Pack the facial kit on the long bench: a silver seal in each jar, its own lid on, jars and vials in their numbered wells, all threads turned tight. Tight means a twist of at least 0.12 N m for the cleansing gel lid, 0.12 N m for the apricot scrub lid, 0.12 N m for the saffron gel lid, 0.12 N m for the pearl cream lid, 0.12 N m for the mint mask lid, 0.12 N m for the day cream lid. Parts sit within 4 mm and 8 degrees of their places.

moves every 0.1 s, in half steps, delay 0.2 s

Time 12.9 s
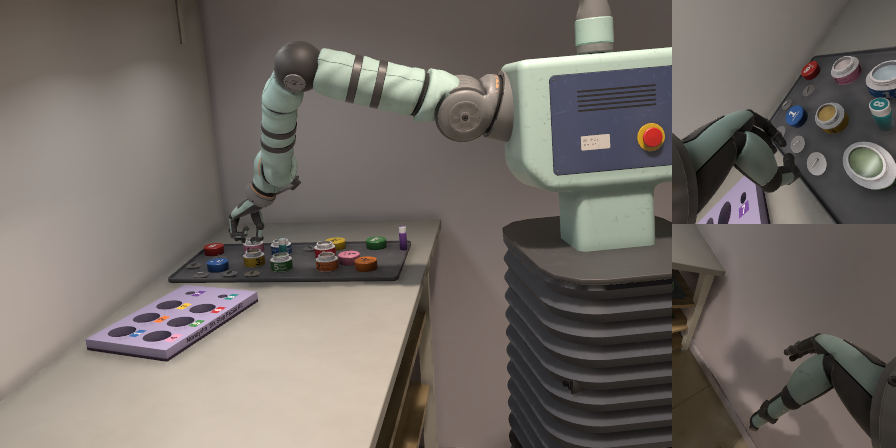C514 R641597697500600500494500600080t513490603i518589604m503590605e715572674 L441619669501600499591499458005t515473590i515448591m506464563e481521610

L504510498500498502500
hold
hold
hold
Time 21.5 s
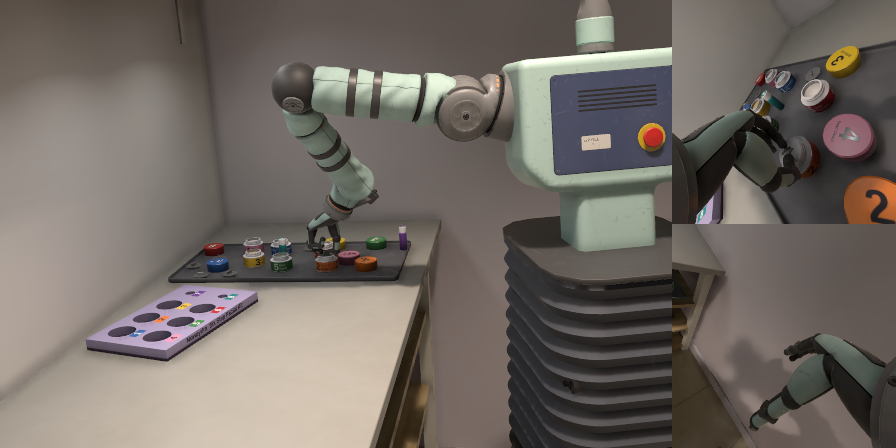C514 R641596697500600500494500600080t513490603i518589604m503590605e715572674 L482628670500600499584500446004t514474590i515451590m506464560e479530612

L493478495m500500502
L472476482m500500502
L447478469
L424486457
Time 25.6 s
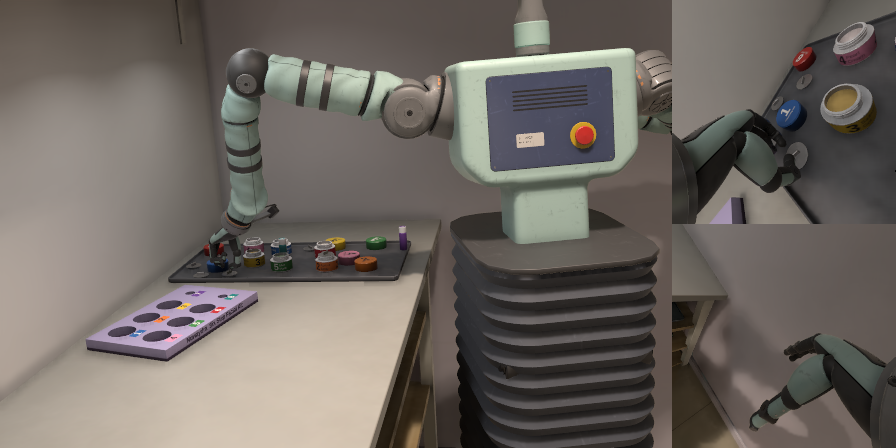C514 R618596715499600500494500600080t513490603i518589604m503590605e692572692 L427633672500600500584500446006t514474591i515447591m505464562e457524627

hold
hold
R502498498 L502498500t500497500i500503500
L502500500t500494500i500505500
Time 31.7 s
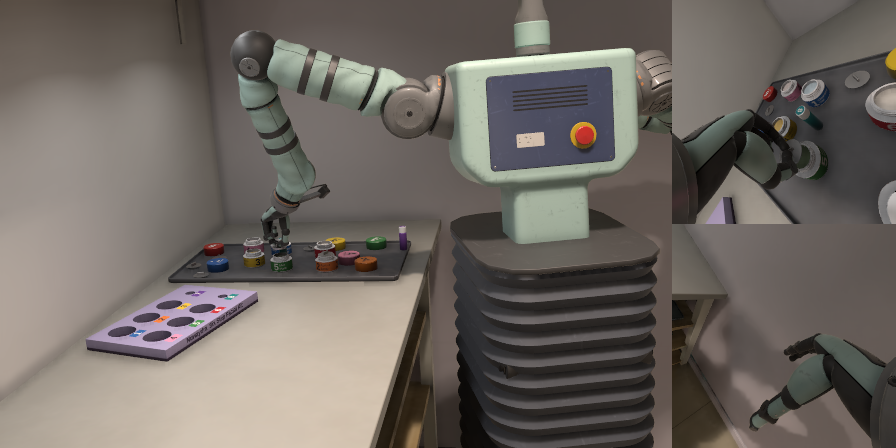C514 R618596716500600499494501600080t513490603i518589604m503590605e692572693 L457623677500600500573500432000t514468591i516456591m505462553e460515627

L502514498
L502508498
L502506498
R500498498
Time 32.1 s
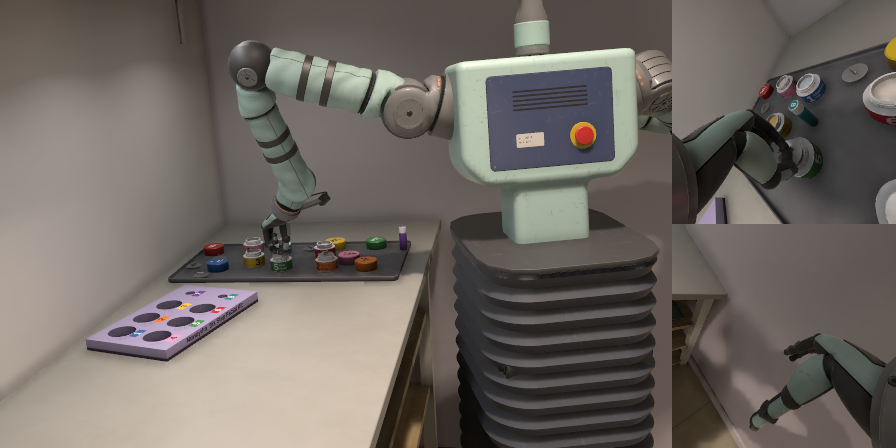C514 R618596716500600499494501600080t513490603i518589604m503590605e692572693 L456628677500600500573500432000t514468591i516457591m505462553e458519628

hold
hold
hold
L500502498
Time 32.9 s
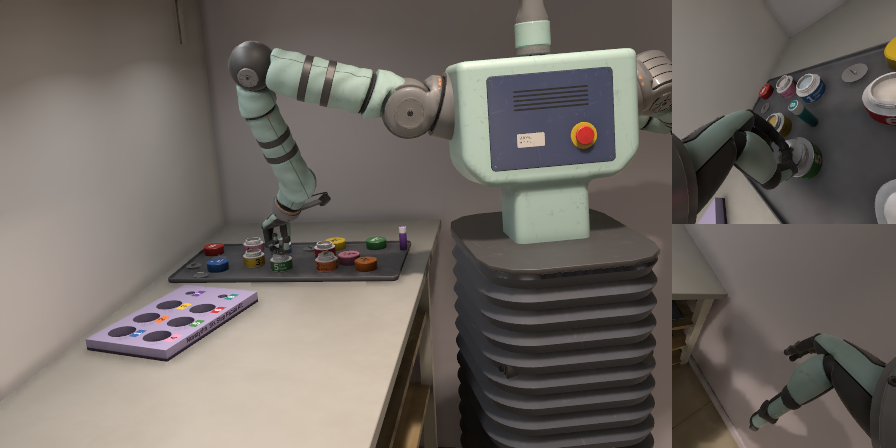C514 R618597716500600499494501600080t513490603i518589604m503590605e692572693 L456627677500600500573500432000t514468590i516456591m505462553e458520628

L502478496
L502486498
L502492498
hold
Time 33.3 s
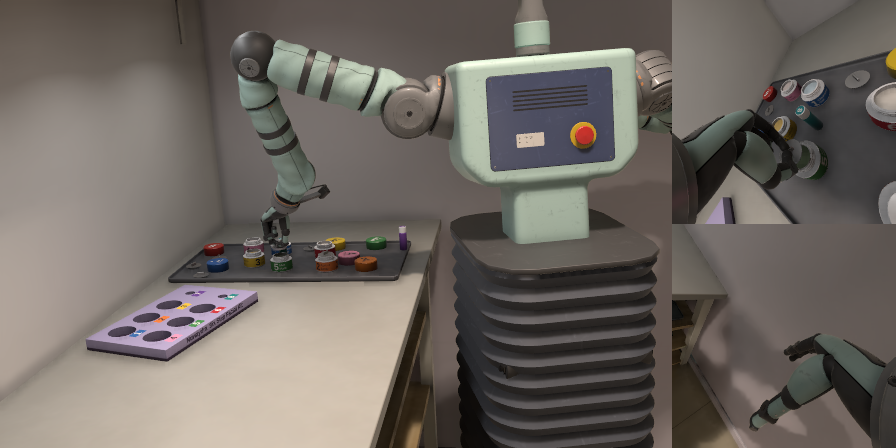C514 R618596715500600500494500600080t513490603i518589604m503590605e692572693 L456623677500600500573500432000t514468591i516456591m505462553e460515627

hold
hold
L502500500
L500504500
L500510498
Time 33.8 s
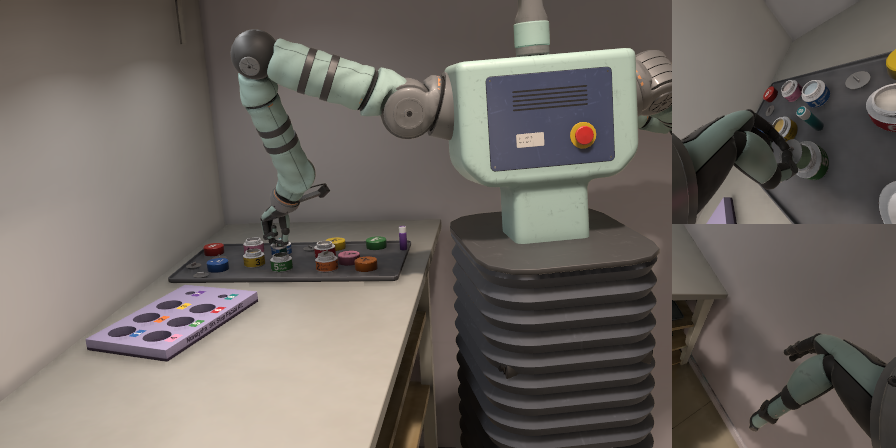C514 R618596715500600499494501600080t513490603i518589604m503590605e692572693 L456623677500600500573500432000t514468591i516456591m505462553e460514627

L502516498
L502518498
L500514498
L502508498
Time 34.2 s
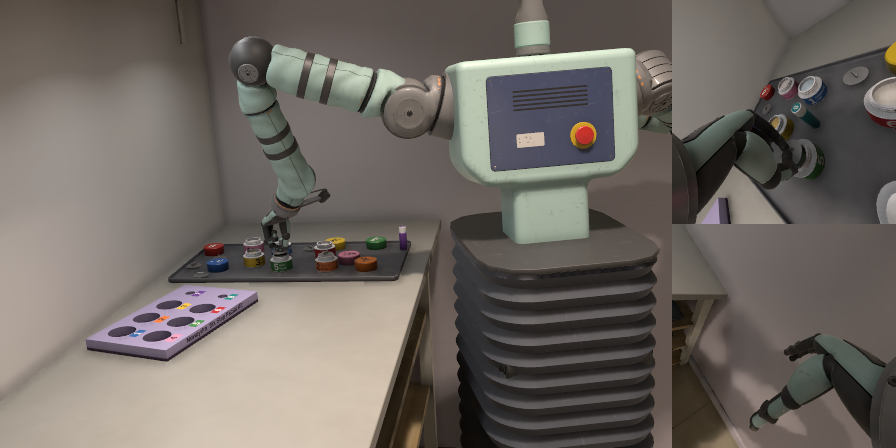C514 R618596715500600499494501600080t513490603i518589604m503590605e692572693 L456626677500600500573500432000t514468591i516456591m505462553e459517628

L502506498
hold
hold
hold
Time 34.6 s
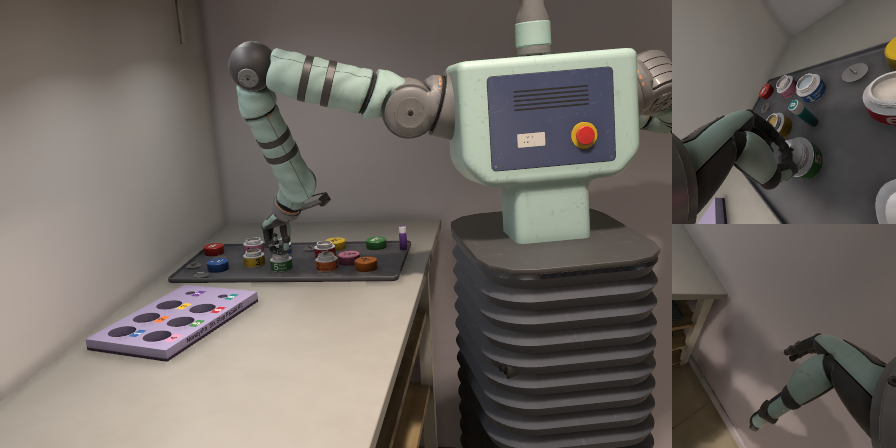C514 R618596715500600500494500600080t513490603i518589604m503590605e692572693 L456628677499600500573501432000t514468590i516457591m505462553e458520628

L500502498
L502496498
L502486498
L502476498
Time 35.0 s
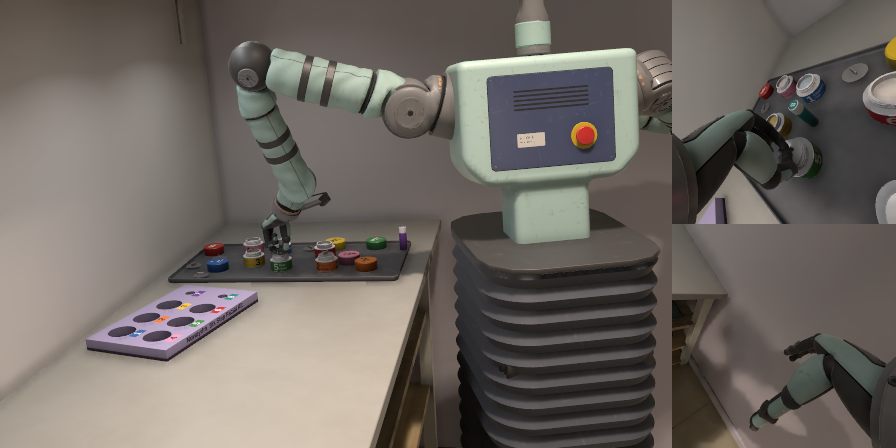C514 R618596715500600499494501600080t513490603i518589604m503590605e692572693 L456627677499600500573501432000t514468590i516456591m505462553e458520628

L502476498
L502478498
L502486498
L502492498
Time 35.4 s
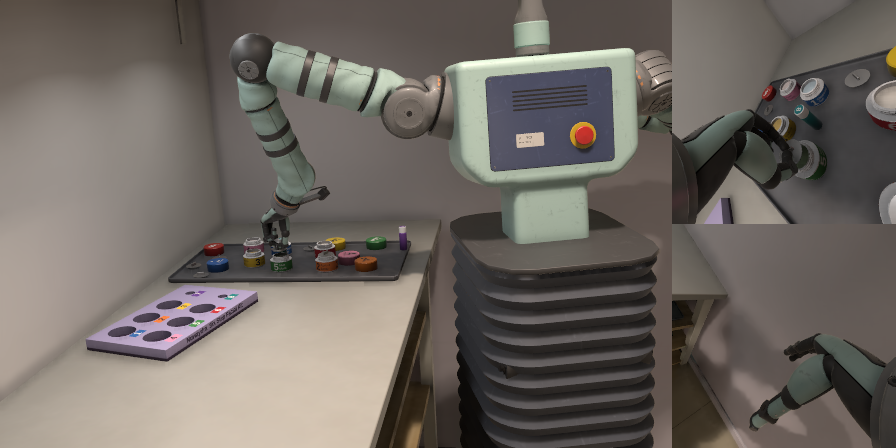C514 R618596715500600499494501600080t513490603i518589604m503590605e692572693 L456624677500600500573500432000t514468591i516456591m505462553e459516627

hold
hold
hold
L502500500
L500504500
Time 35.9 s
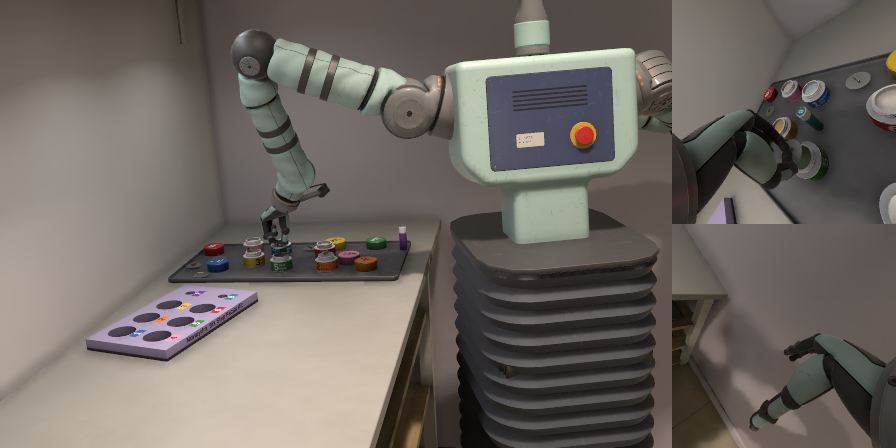C514 R618596716500600499494501600080t513490603i518589604m503590605e692572693 L456623677500600500573500432000t514468591i516456591m505462553e460514627

L500510500
L502514498
L502512498
L500506498
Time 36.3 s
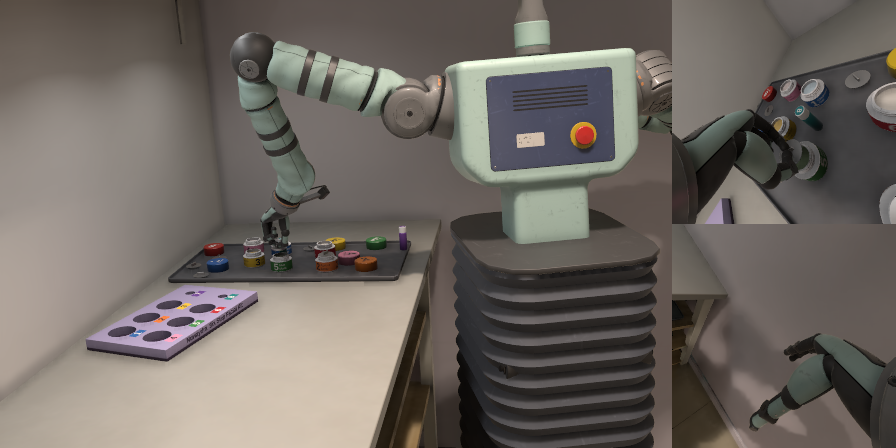C514 R618596715500600499494501600080t513490603i518589604m503590605e692572693 L456624677500600500573500432000t514468591i516456591m505462553e459516628

L502500498
hold
hold
hold
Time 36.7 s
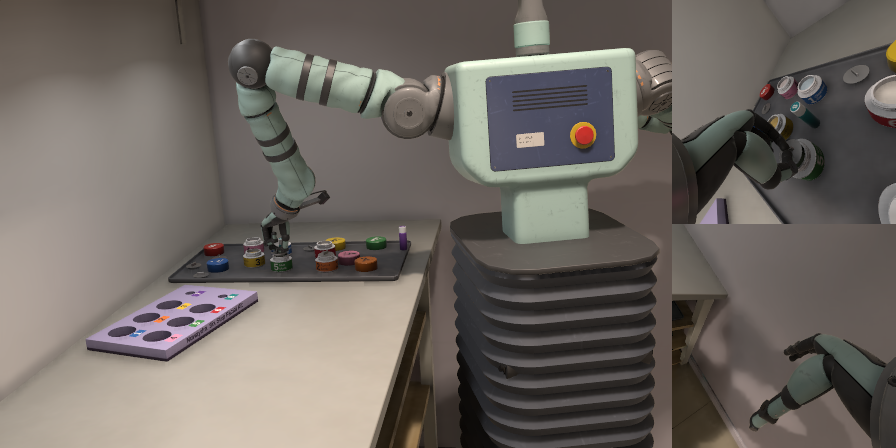C514 R618596715500600499494501600080t513490603i518589604m503590605e692572693 L456627677500600500573500432000t514468591i516456591m505462553e458519628

hold
L502498498
L502500498
L502502498
L502502498
L502504498
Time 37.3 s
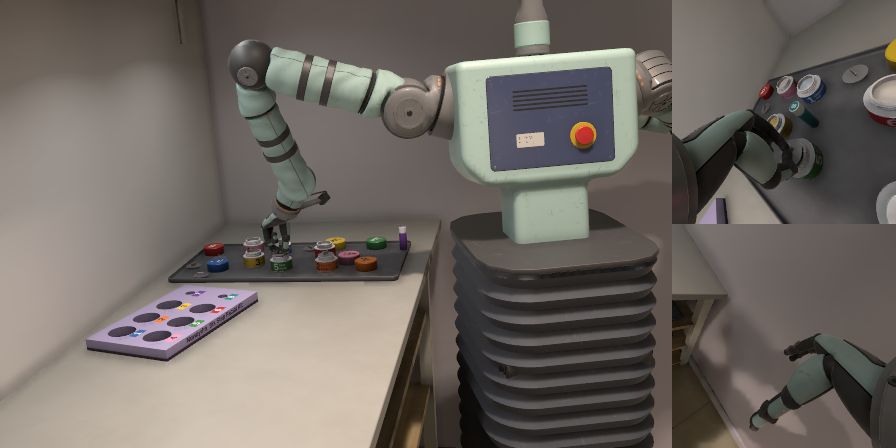C514 R618596715500600499494501600080t513490603i518589604m503590605e692572693 L456627677500600500573500432000t514468591i516456591m505462553e458519628

hold
L502500500
hold
hold
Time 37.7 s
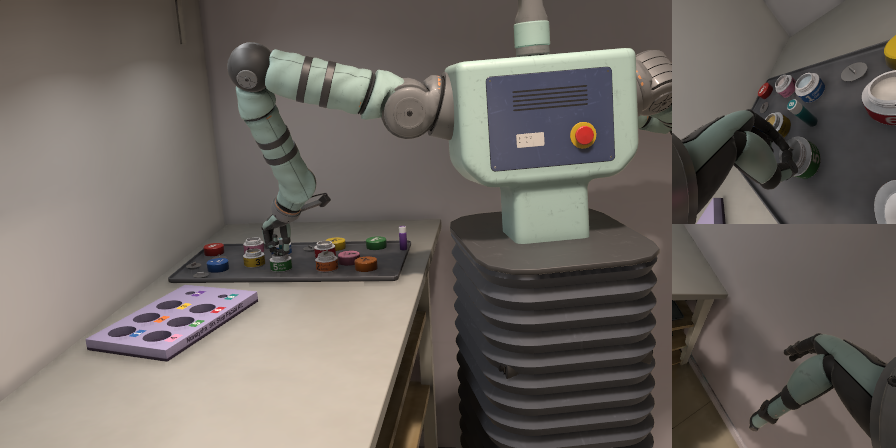C514 R618596715500600499494501600080t513490603i518589604m503590605e692572693 L456628677500600500573500432000t514468591i516456591m505462553e458520628

Lt500496498i501503498
Lt500499499i500501499
Lt500501500i500499500
L500496498t500502500
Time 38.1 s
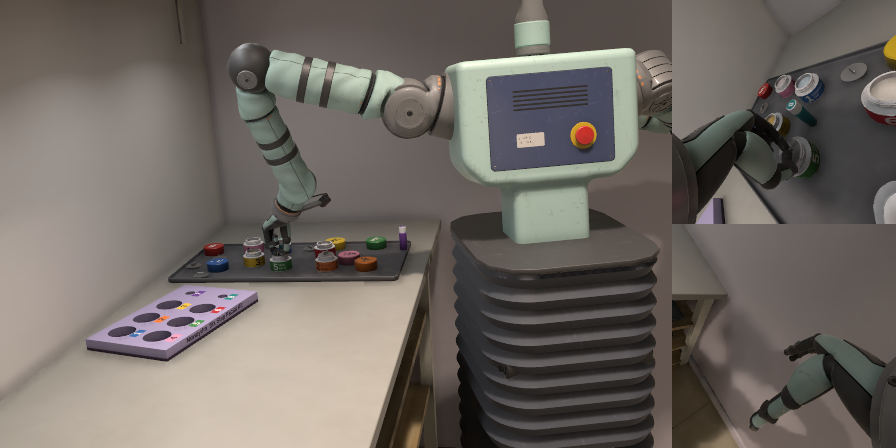C514 R618596715500600499494501600080t513490603i518589604m503590605e692572693 L457628677500600500573500432000t514468590i516456591m505462553e458520628

Lt500502500i500498500
Lt500503500i499497500
L502498498t500506500i499493500m500500501
Li499493501m500501505
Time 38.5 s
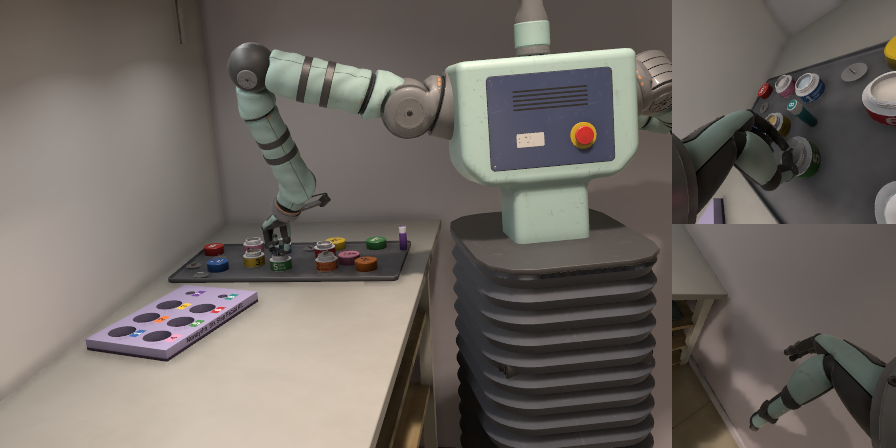C514 R618596715500600499494501600080t513490603i518589604m503590605e692572693 L456628677500600500573500432000t514470590i516455591m505462553e458520628

Lt500505500i499494501m500502506
Lt500504501i499495501m500501506
Lm500500505
Lt500501500i500499500m500499504
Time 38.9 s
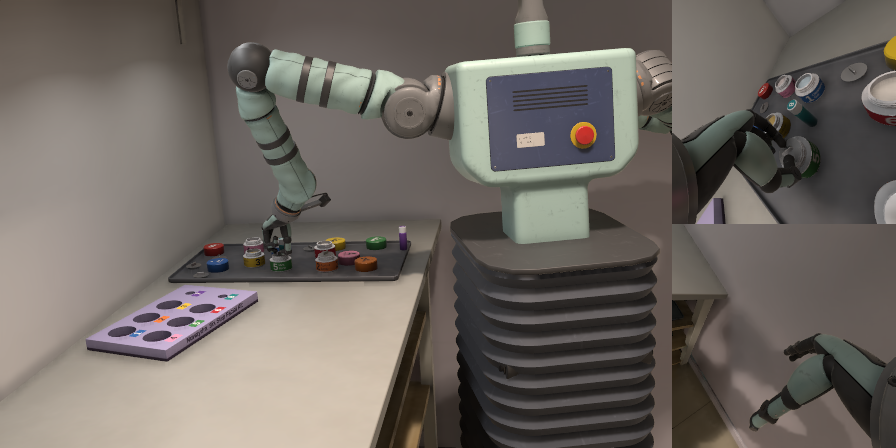C514 R618596715500600499494501600080t513490603i518589604m503590605e692572693 L456628677500600500573500432007t514476590i515448591m505464558e458520628

L502496498t500497499i500503499m500499501
Lt501495499i501505499m500500498
L500494498t501495499i501505499
L502490498m500500497
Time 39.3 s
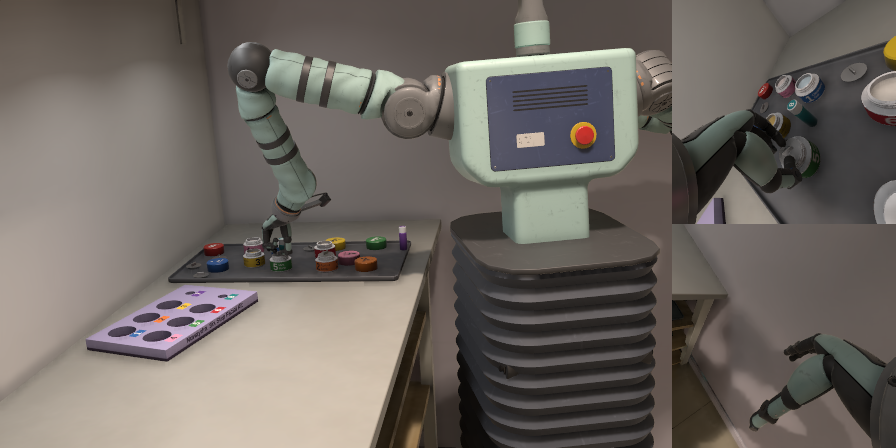C514 R618596715500600499494501600080t513490603i518589604m503590605e692572693 L456628677500600500573500432007t514476590i515448591m505463561e458520628

L502486498t500502501i500498501m500500503
L502482500t500501501i499496501m500500502
L498478498500498500500i499496501m500500503
L478468496500486500500
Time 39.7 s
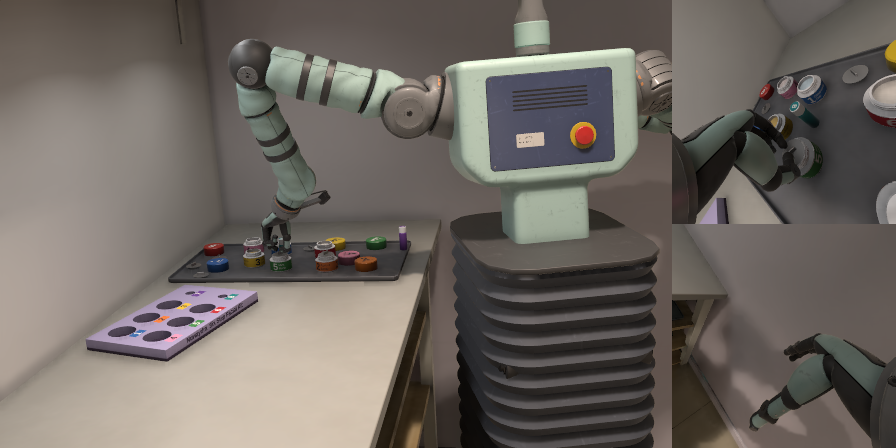C514 R618596715500600499494501600080t513490603i518589604m503590605e692572693 L456626677500600500573500432003t515473590i516450591m506464560e458519628

L451460494500470500500
L423470493500450500500
L403488491500434500500
L395498490500426502500
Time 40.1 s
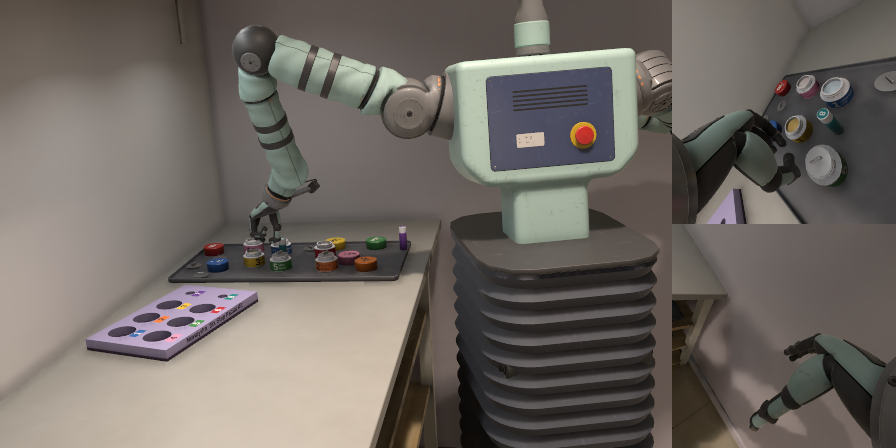C514 R618596715500600499494501600080t513490603i518589604m503590605e692572693 L448620677500600500584500445005t515473590i515447591m506464562e461512627

L397500489500424502500
L401504489500428500500
L411508490500438502500
L435512492500454502500
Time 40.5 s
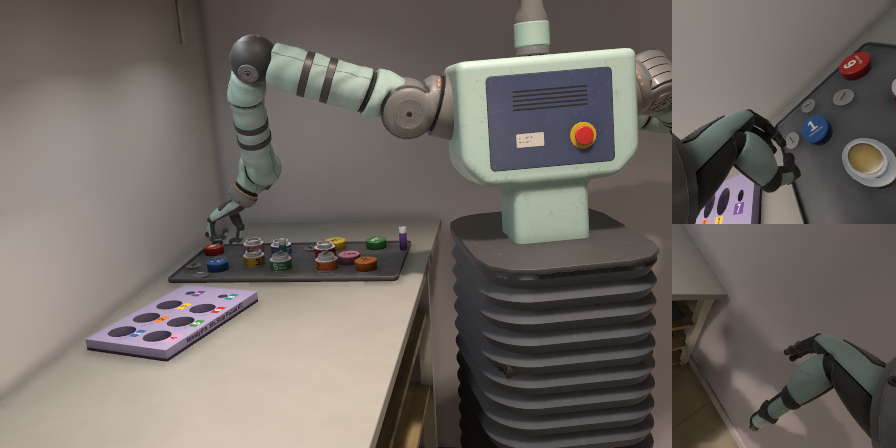C514 R618596716500600499494501600080t513490603i518589604m503590605e692572693 L426620675500600500600500497005t515473590i515447591m506464562e459517628

L459516494498470502500
L480512496498484502500
L494506499500494502500
hold
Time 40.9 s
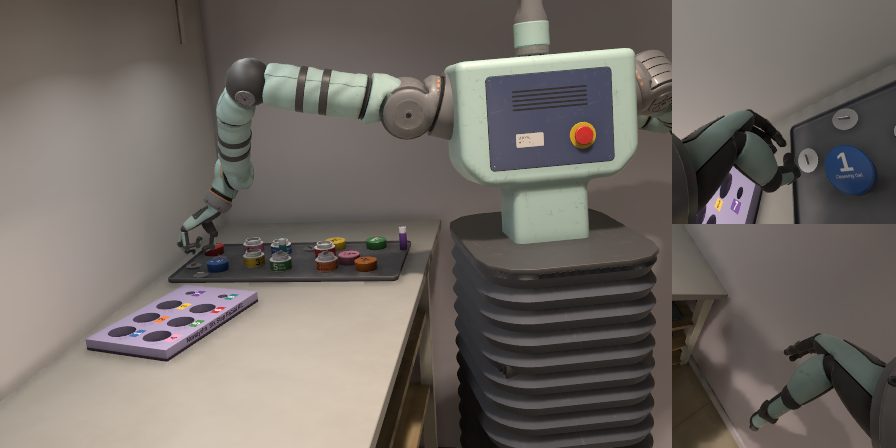C514 R618596715500600499494501600080t513490603i518589604m503590605e692572693 L412623674500600500596500528005t515473590i515447591m506464562e456527630

hold
hold
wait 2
Le497514490
Le496520482
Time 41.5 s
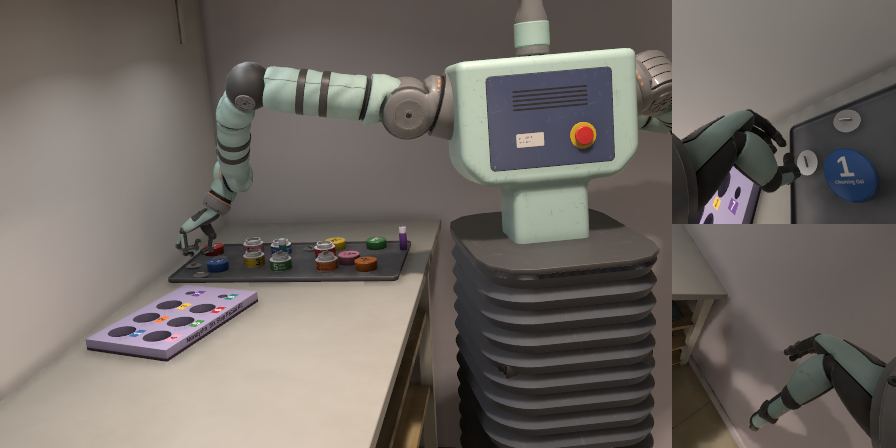C514 R618596715500600499494501600080t513490603i518589604m503590605e692572693 L412624674500600500596500529005t515473590i515447591m506464562e455529630

Le496522480
Le496524480
L502496500e496532476
Le497544464
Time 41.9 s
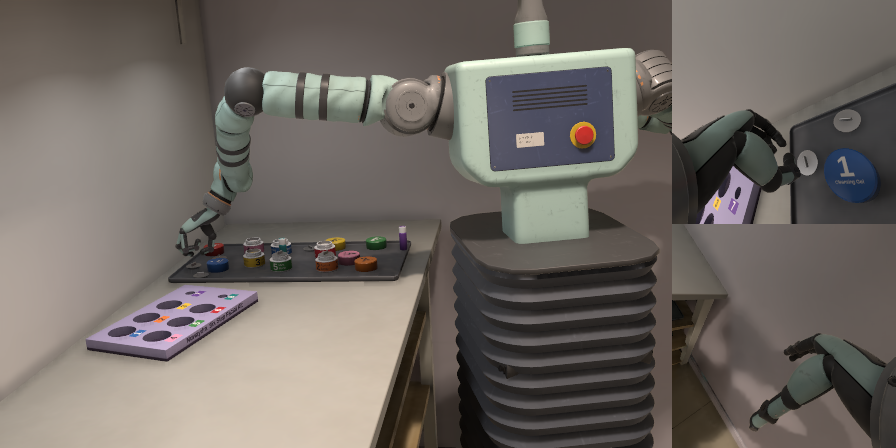C514 R618596715500600499494501600080t513490603i518589604m503590605e692572693 L412624674500600500596500529005t515473590i515447591m506464562e455532627

Le498562456
Le502578452
Le508592455
Le515596463
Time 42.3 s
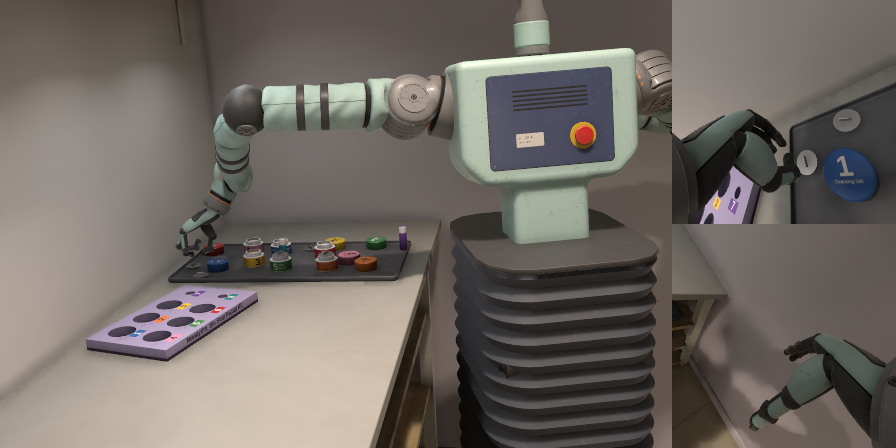C514 R618596716500600499494501600080t513490603i518589604m503590605e692572693 L412624674500600500596500529005t515473590i515447591m506464562e454541620

Le522604474
L502496502e523588486
Le514546497
hold
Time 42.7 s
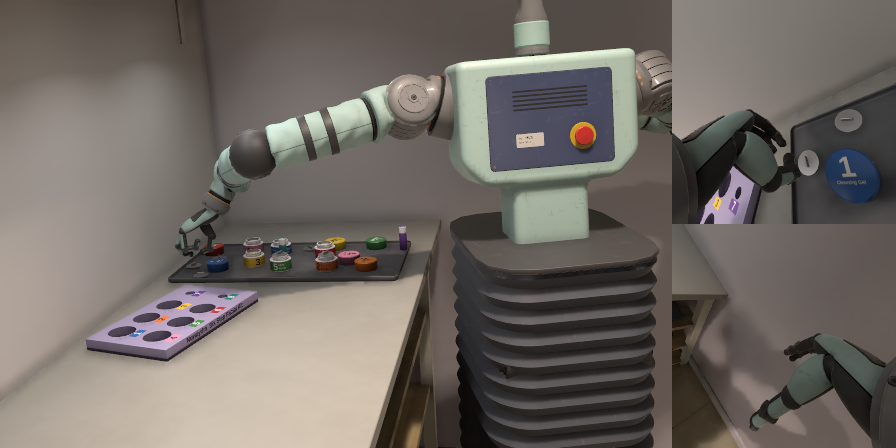C514 R618596715500600499494501600080t513490603i518589604m503590605e692572693 L412624673500600500596500530005t515473590i515447591m506464562e457562611

L504496500
hold
hold
L502498500500508500500
